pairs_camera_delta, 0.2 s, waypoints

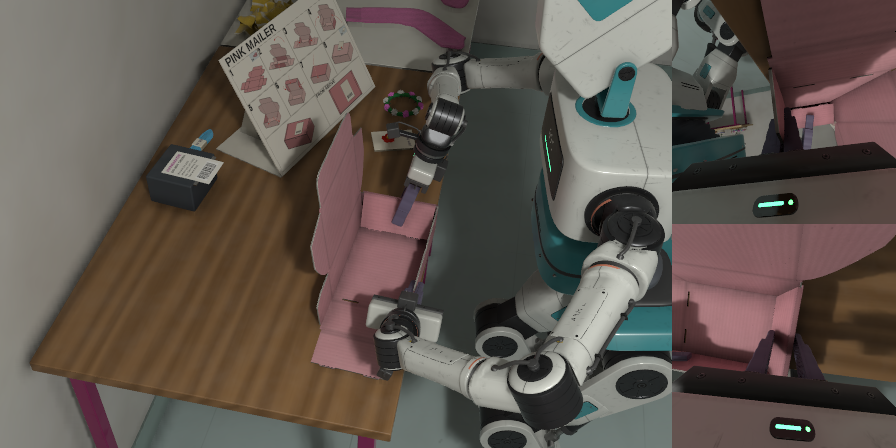R 137 -23 1731, -28 70 66, 25 -61 75, 35. L 155 126 1591, 23 -30 93, -96 -20 17, 3. Base. Camera 1247, 0 -71 -70

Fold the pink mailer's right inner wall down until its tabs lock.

R: position x=+2 y=+12 z=+7 rotation rx=+4.0 ry=+0.9 rz=-1.6 grip=-9 | L: position x=-2 y=+4 z=+4 rotation rx=+0.2 ry=-0.5 rz=-0.9 grip=-3 | base forward=+0 left=+0 turn_left=+0.0
